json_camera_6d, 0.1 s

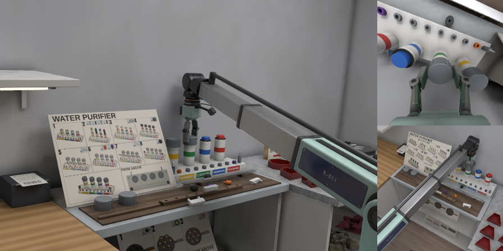R 7 51 1767, -5 98 17, -50 12 -86, 55. Base. Camera 495, 6 -98 -17
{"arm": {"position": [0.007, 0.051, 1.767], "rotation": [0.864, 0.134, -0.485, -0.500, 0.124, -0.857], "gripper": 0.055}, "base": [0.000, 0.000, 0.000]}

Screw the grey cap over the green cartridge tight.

{"arm": {"position": [0.005, 0.051, 1.767], "rotation": [0.998, 0.055, 0.010, 0.000, 0.176, -0.984], "gripper": 0.045}, "base": [0.000, 0.000, 0.000]}
